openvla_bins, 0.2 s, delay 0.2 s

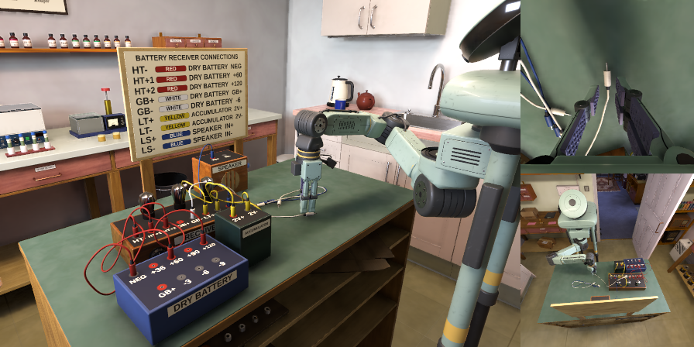R 136 92 1025, -1 94 34, 24 34 -91, 25. Base. Camera 482, 1 -94 -35

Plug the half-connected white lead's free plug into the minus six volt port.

128 135 129 128 120 125 38 128 128 128
